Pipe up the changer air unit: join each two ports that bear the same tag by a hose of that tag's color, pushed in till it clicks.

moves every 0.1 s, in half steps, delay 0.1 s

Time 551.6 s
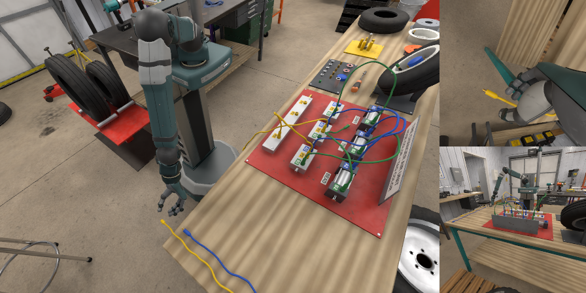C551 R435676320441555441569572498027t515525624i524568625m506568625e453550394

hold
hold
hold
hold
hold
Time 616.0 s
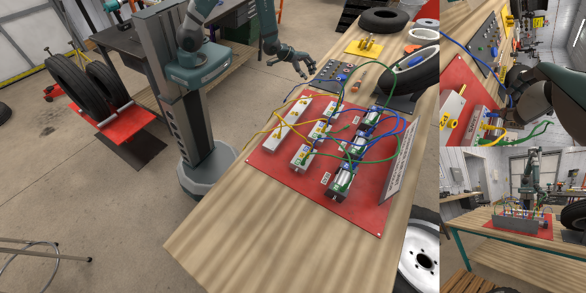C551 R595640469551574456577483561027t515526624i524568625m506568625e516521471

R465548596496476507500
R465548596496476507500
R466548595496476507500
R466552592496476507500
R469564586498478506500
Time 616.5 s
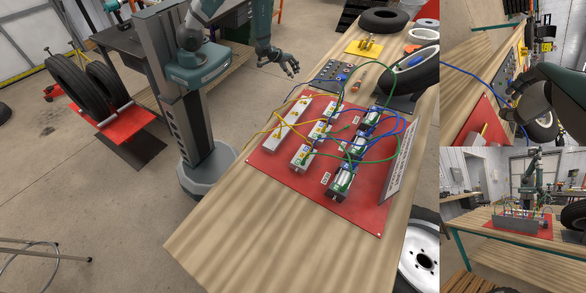C551 R586652493555575464563491577027t515526624i524568625m506568625e521527483

R473574577498480506500
R479580558499484504500
R485582542500490503500
R489586525500494503500
R494588513499496502500
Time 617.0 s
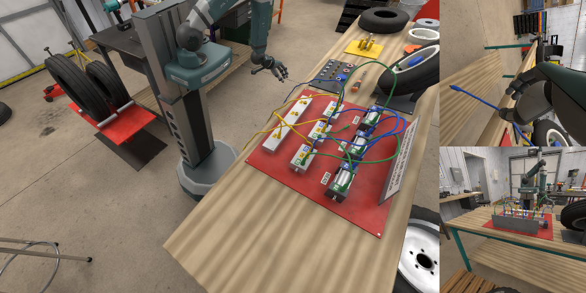C551 R580672510557577471551495586027t515526624i524568625m506568625e530542496

R496588507
R499588504
R499582502
R499572502
R499554502
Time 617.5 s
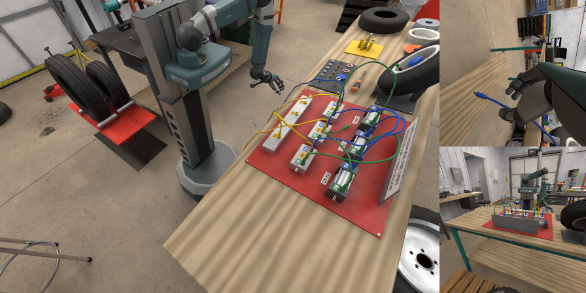C551 R579695512557577471549496587027t515526624i524568625m506568625e538564501

R499536502
R499518502
hold
hold
hold
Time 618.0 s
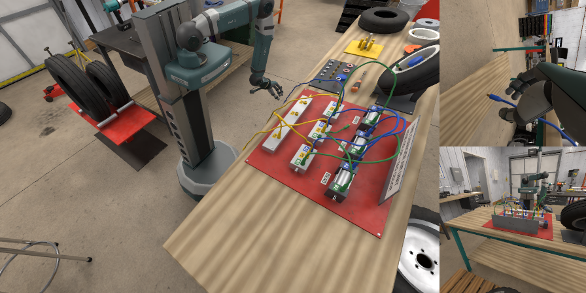C551 R579704512557577472549496587027t515526624i524568625m506568625e540573502

R506510505
R513520509501498496500
R521532515499496492500
R527536518499496489500
R531534513501498490500
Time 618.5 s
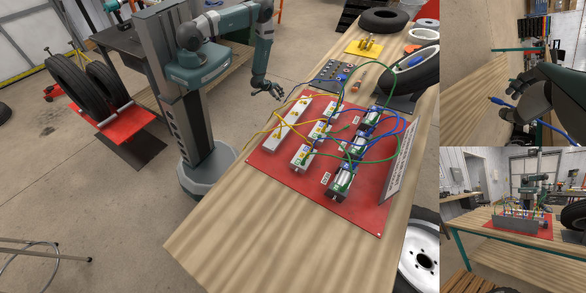C551 R583708515560575473547494588027t515526624i524568625m506568625e541578502

R530528505501500493500
R528518498500502497500
R522510493500504500500
R518504492
R511502493
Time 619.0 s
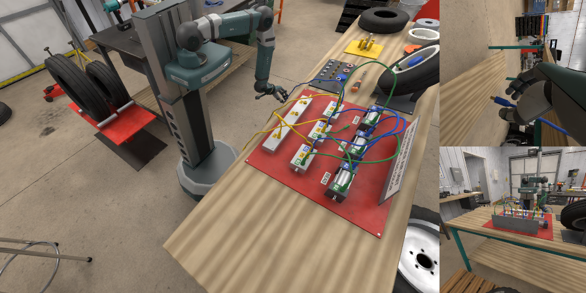C551 R590714515563573472548492587027t515526624i524568625m506568625e541587501

R505500497
R501500498
Rt500504500i500495500m500495500
hold
Rt500504500m500495500
Rt500504500i500495500m500495500
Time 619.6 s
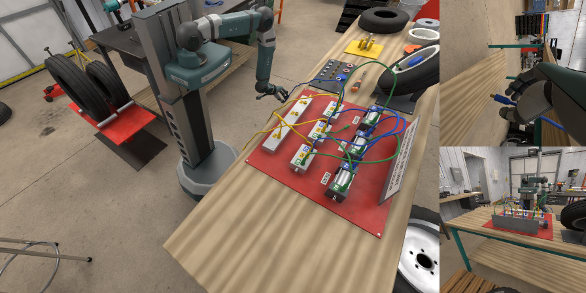C551 R591714514563573472549492587021t515529624i524565625m506565625e542587501

Rt500504500i500495500m500495500
Rt500504500i500495500m500495500
Rt500504500i500495500m500495500
Rt500504500i500495500m500495500
Rt500499500i500499500m500495500
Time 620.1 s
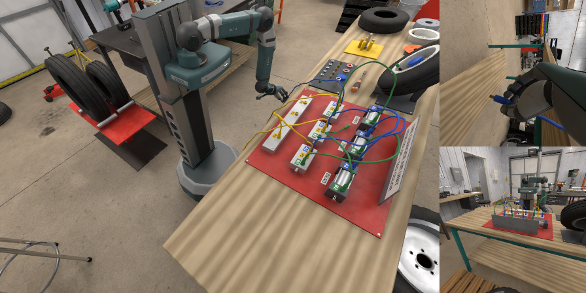C551 R591714514562573472549492587009t515533624i524558626m506558626e542587501

Rm500494500
Rt500507498i499495498m500498498
Rt501514496i499492498m500496497
hold
hold
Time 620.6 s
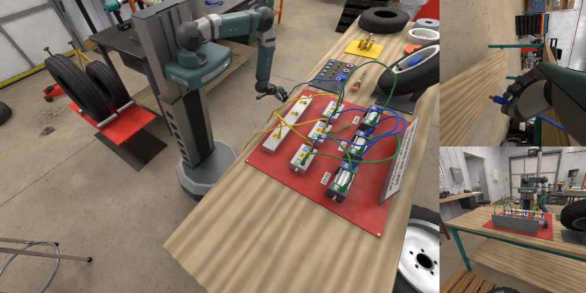C551 R591714514562573472549492587005t515535624i524556626m506553625e542587501

hold
hold
R500474500t502515496i498492497m499495498
R500446500t502516495m499495497
R501418498i498491497m499494497
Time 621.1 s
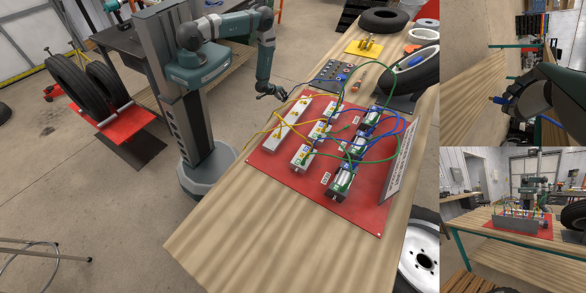C551 R591712514562573472549492587004t514535624i525556626m507553625e542585501

R501400498
R501388498t503517494i497490496m500493497
R500386497t503519493i497489496m500492496
R500388497t503521493
R501388498t503522491i497488495m499491495
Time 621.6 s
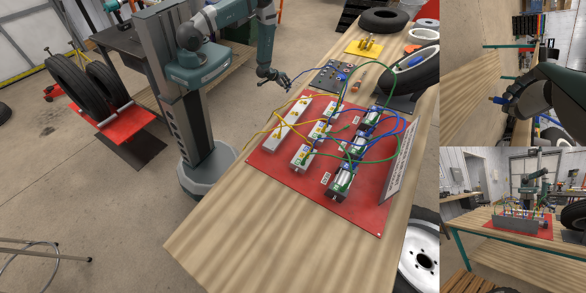C551 R591686514562573472549492587003t514536624i524556626m507552625e538560499

R504388495500500500500
R506390492
R513390488498502499500
R520392483497502500500t502516495i498490497m499494497
R528394477496504499500
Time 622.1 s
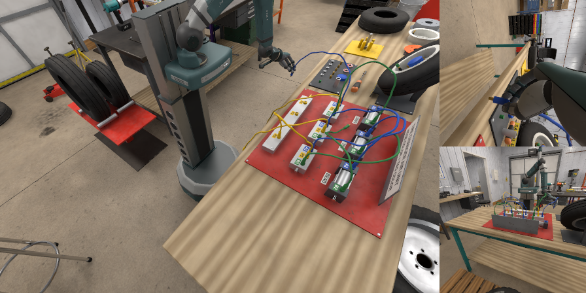C551 R592657513563572471549492587002t514536624i524556626m507552625e525534493

R535398472494504500500
R540402466494506500500m499493497
R544404461494506500500
R548406459493506499500t503519493i496490496m499492496
R551408459493506499500t503518494
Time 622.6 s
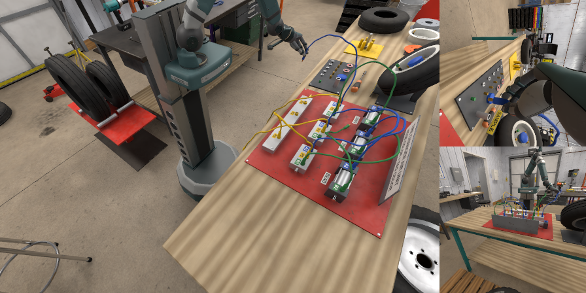C551 R601630506561571465553497585003t514536625i525555626m507553625e510518484

R555414455494508498500t503520493i497489496m499491496
R558418450494508498500t504522492i497488495m499491495
R564426444495510496500t504523491i497487495m499490495
R569434441498510496500
R574442437498512493500
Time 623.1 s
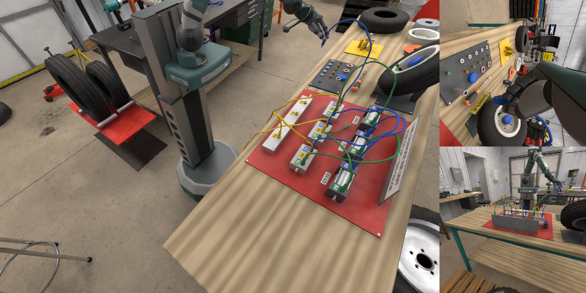C551 R616608494560568458558500581002t514536625i524555626m507552625e504513478

R577450434498512493500
R578458433499512492500
R580464431499512492500
R581474427499512492500
R581484424499514492500
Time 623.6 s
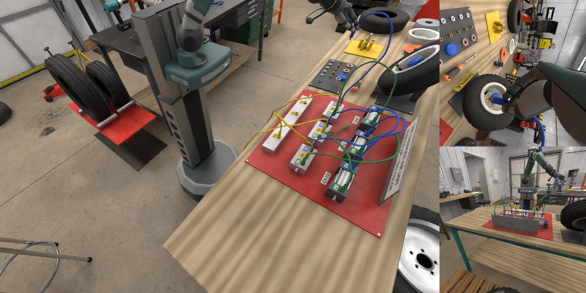C551 R636595477558565451566497575002t514536625i524555626m507552625e511517474

R577500422501514493500
R573516420501512493500
R566538420498512493500
R556554422500510494500
R547568427500510497500
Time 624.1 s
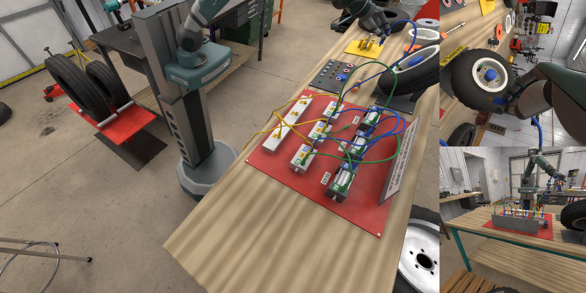C551 R656597456556562444574493567002t514536625i524555626m507552625e525530468

R540578429500510497500
R534584432500508497500
R531586439498508499500
R524584450498506499500
R516578463498504499500
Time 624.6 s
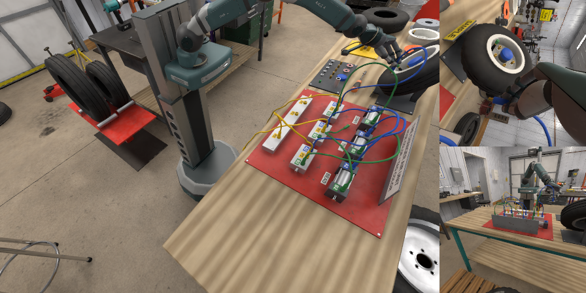C551 R667617437552561440580492560002t514536625i524555626m507551625e538549460

R508570472498504499500
R505566478t503517494i498490496m499494497
R503566484501502498500
R502568488
R501562490500502500500
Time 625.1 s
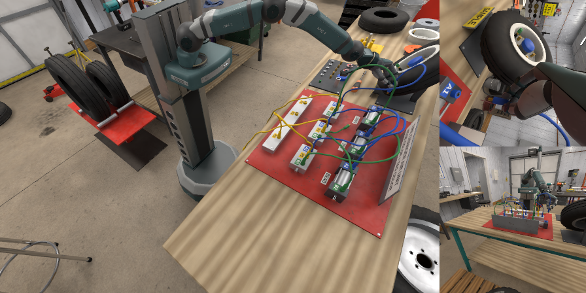C551 R669636430550560438581492558002t514536625i525555626m506551625e543564457

R499554492
R498540493
R498528496
R498514499
hold
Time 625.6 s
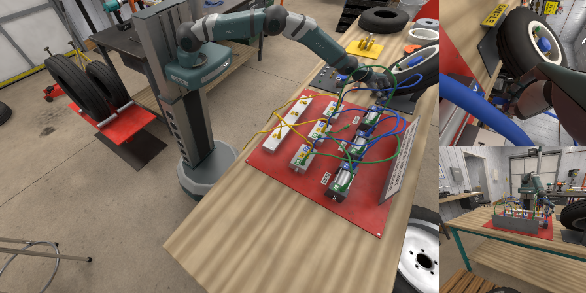C551 R669648428549560437582492557002t514536625i525555626m506551625e545573456

hold
R500492500
R500484497
R492480488500502500500
R481482479500504500500
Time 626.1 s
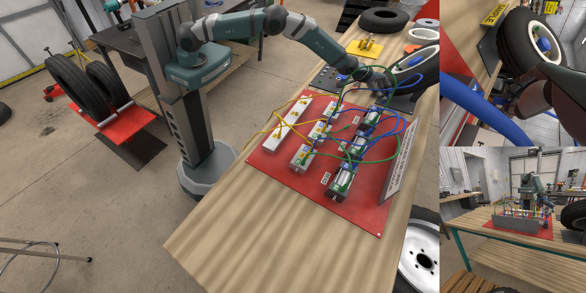C551 R669647428549560437582492557002t514536625i525555626m506551625e545573456

R478484473500504500500
R480490475500504500500
R486494480
R489496485500502500500
hold
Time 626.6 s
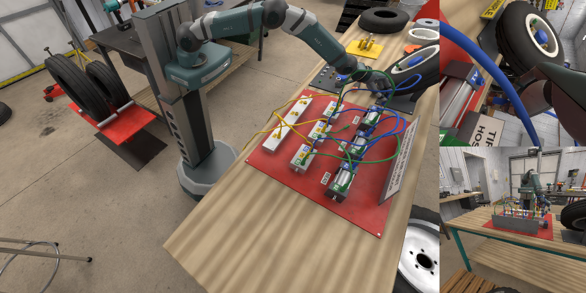C551 R665644422547560436584492554002t514536625i525555626m506551625e543566454

hold
hold
R506504505501500498500
R512508513503500497500
R517514523504498495500
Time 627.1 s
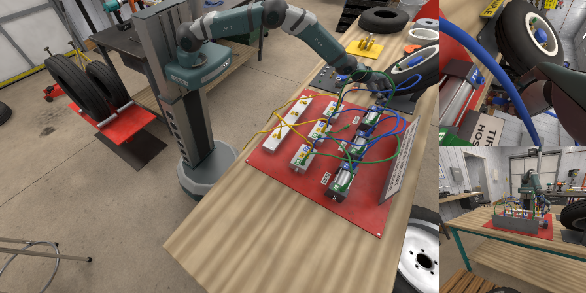C551 R665645422548560436584491554002t514536625i525555626m506551625e543566453

R522514527502498494500
R519518524504498495500
R516516519503498497500
R508514512
R502508504
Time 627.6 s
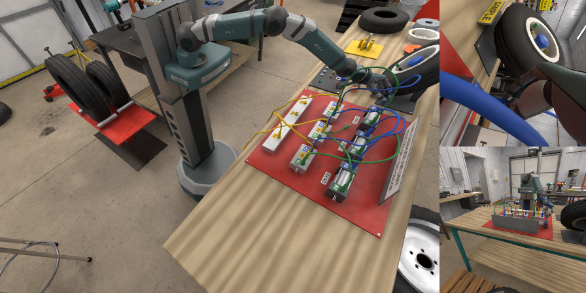C551 R670649427550560438583487555002t514536625i525555626m506551625e545573455

R499506502
R500504500
R500506500
R500506500
R500508500
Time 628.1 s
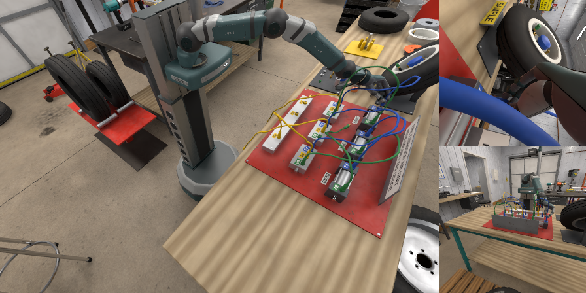C551 R670651428551560438583487555002t514536625i525555626m506551625e545575456

R500510500
hold
hold
hold
hold
